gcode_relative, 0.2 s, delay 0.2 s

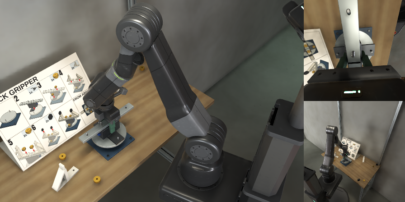R 462 -25 87, 0 0 -100, -95 31 0, 40. Base. Camera -84 702 1131, 31 -63 -71, -90 -44 0

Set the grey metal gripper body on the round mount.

G91 G1 X0.0 Y0.0 Z0.0 A0.0 B0.0 C0.0 S52.9
